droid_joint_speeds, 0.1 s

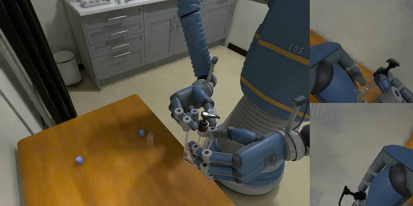R joints 103 12 31 109 -33 82 70, 722 54 269, 37 91 18, 93 -37 -5, 13, tips 27 47 198, 29 100 200, 12 72 100, -18 69 90. L joints 121 5 6 117 -29 68 72, 725 73 198, 35 -87 -34, -93 -38 0, 39, tips 26 -40 198, 37 -105 199, 7 -104 199, -22 -103 193. Torso joints 237. Camera 1026 271 679, -40 -61 -69, -84 55 0

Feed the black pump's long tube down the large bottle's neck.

[0.00, 0.00, 0.00, 0.00, 0.00, 0.00, 0.00, 1.00, -0.005, -0.025, 0.002, 0.000, 0.027, -0.001, 0.000, 0.000, 0.000, 0.000, 0.000, 0.000, 0.00, 0.00, 0.00, 0.00, 0.00, 0.00, 0.00, 0.84, 0.000, 0.000, 0.000, 0.000, 0.000, 0.000, 0.000, 0.000, 0.000, 0.000, 0.000, 0.000, 0.000]
